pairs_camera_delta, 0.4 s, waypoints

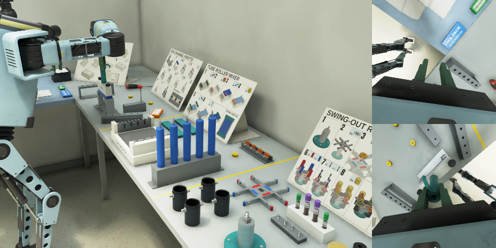R -440 -298 1960, 1 93 38, -7 38 -92, 26. L -747 -322 2145, -1 93 38, 65 -28 71, 30. Base. Camera 1508, 0 -93 -38

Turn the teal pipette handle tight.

R: position x=-1 y=+1 z=+1 rotation rx=+1.4 ry=+50.4 rz=+21.0 grip=-26 | L: position x=+0 y=+0 z=+0 rotation rx=-0.1 ry=+0.0 rz=+0.0 | base forward=+0 left=+0 turn_left=+0.0
